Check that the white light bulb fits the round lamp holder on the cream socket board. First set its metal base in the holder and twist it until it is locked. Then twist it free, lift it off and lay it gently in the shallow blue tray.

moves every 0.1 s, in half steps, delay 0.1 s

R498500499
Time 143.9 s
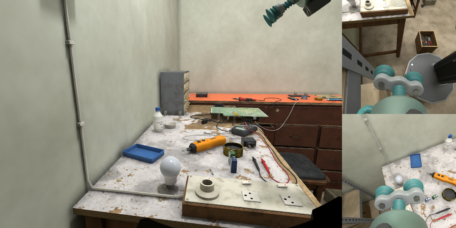C513 R553474365424560526533500594040e589422285 L521523236528574561584511448040e533454136

R499502502501498498500 L500500500
R494512507505494491500
R485532516510486480500e485504516
R472554525517476465500e477506529
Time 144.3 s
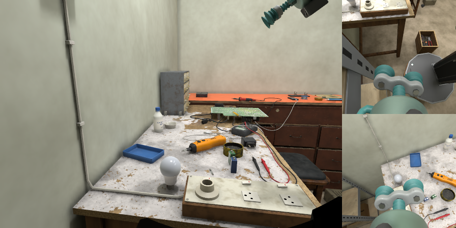C513 R552476366426562525530497595040e588422286 L521523236528574561584511448040e533454136

R460570534525464453500e468510538
R451586539529452444500e454516549
R442600541531438440500e449524558
R432612540531428438500e443532564
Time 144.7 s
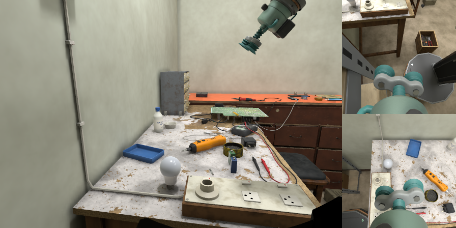C513 R541494374448583518489473596040e578426297 L521523236528574561584511448040e533454136

R422618537529420438500e442540568
R416620529526412441500e441546570
R411620519522408448500e441552570
R408616508515410457500e446556569
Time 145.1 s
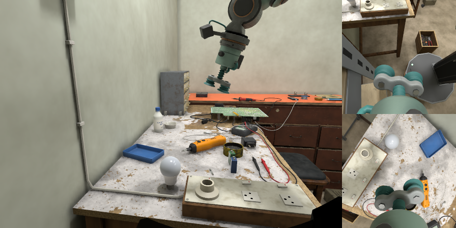C513 R527516380474596512433473569040e569432309 L521523236528574561584511448040e533454136

R409606498509414463500e451558567
R416596489505420470500e459560561
R424582483501428477500e465558554
R433568480496438484500e473554548
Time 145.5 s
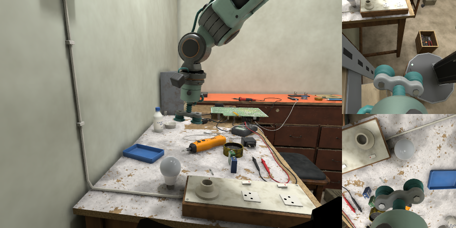C513 R509538380493600507402492516040e559444323 L521524236528574561584511448040e533454136

R443554481493450489500e479548542
R457542483493462494500e484540533
R471528487495472496500e491530524
R482516490496480499500e495520517
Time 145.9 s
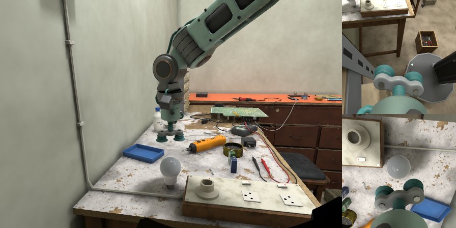C513 R498548376499600502401500483040e554455332 L521523236528574561584511448040e533454136

R491506495498490499500e497510510
R496502499
hold
hold
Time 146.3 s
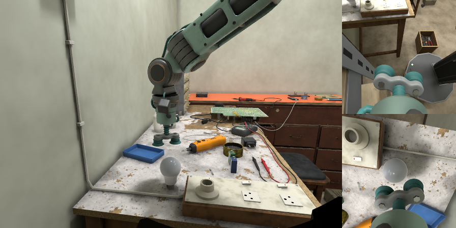C513 R496550375500600500403500476040e553457334 L521523236528574561584511448040e533454136

hold
R495508490500500500460
R489520482
R485532479
R484538483
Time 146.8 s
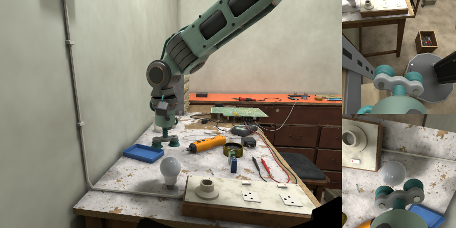C513 R495552373500600500403500476040e552458333 L521523236528574561584511447040e533454136

R491534489
R497524495498500501500
R501514498
R500508500
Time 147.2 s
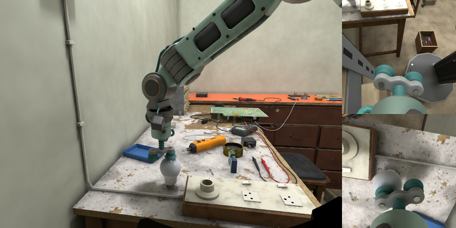C513 R493558371500600500403500476000e550462333 L521524236528574561584511447040e533454136

hold
hold
hold
hold
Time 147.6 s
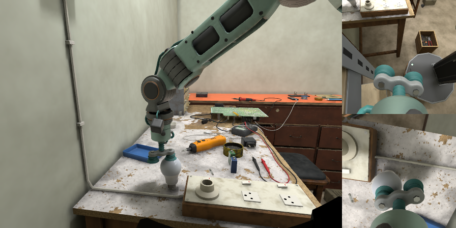C513 R493559370502600500403501476000e549463333 L521524236528574561584511447040e533454136

R501490502
R502478501
R502458501
R503442497500500506500
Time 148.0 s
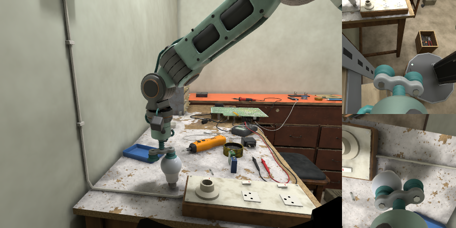C513 R493557371502600500403502477000e549462333 L521524236528574561584511447040e533454136

R511426493499500510500
R519420485499500510500
R539430468499500510500
R556450452502500509500
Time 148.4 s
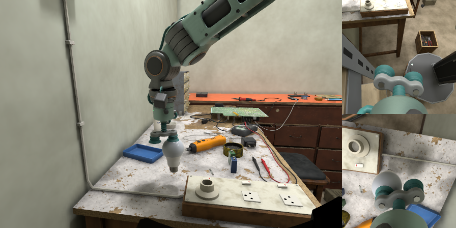C513 R495543369499600500403499477000e555452330 L521524236528574561584511447040e533454136

R566476441502500509500
R567494439500500508500
R560508447498500508500e536460469
R548516460498500508500e525472478
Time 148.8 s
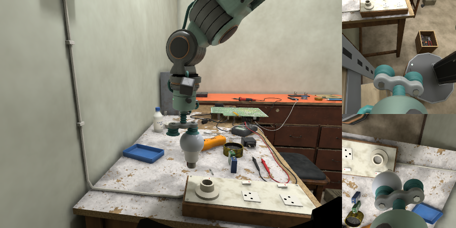C513 R508537358496600502403496477000e565438321 L521523236528574561584511447040e533454136

R528518475e515486492
R515516486e508496502
R506510495e505500506
R501504498498500506500e505498506
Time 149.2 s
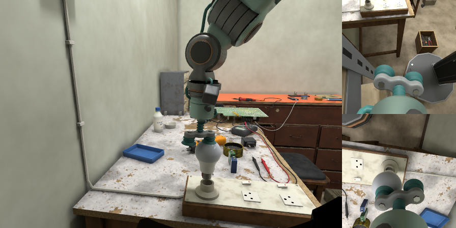C513 R515540352495600502403495477000e568435318 L521524236528574561584511447040e533454136

Re505498506
R500500500498500508500
hold
hold
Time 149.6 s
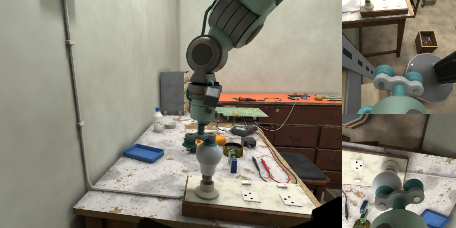C513 R515541351494600502403494477000e568435318 L521523236528574561584511447040e533454136

R499500502
R503502505
R505504506500500506500
R503504503
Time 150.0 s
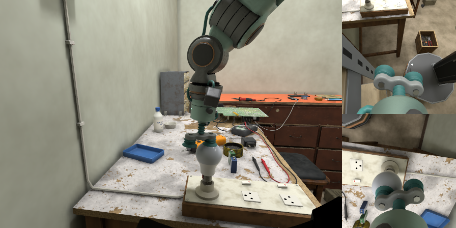C513 R515541352493600501403494477000e568435318 L521523236528574561584511447040e533454136

R501504502
R498506499
R496506499
R496506499
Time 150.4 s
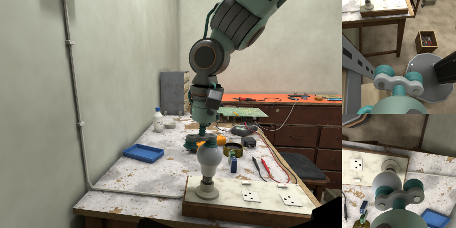C513 R516542352493600502403494477000e568435318 L521523236528574561584511448040e533454136

R496504499
R498506499
R499510502
R500500500
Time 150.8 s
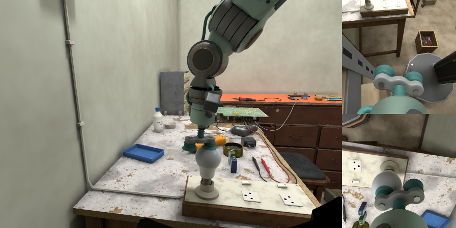C513 R515543352493600502403494477000e567436318 L521523236528574561584511448040e533454136

hold
hold
hold
hold
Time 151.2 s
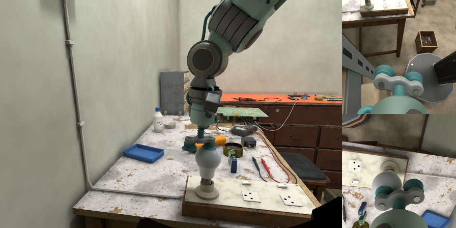C513 R515543352493600502403494477000e567436318 L521524236528574561584511447040e533454136

hold
R499498502
R499496502
R499496502
R498498499499500502500
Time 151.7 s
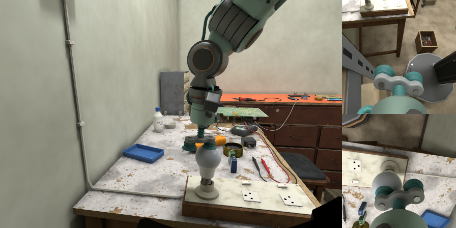C513 R515543352493600502403494477000e567436318 L521523236528574561584511447040e533454136

R496500499500500500500
R498502499500500500500
R500502500
R500504500
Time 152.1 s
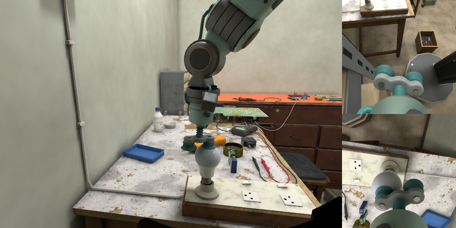C513 R514543352496600503403496477000e566437318 L521523236528574561584511448040e533454136

R500504500
R500506500
R500510500
R500500500
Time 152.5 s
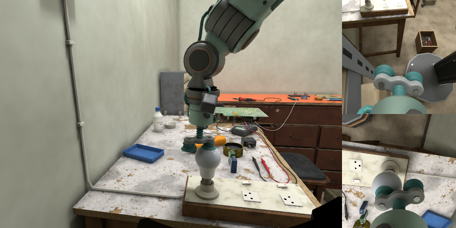C513 R514543352496600503403497477000e566437318 L521523236528574561584511448040e533454136

hold
hold
hold
hold
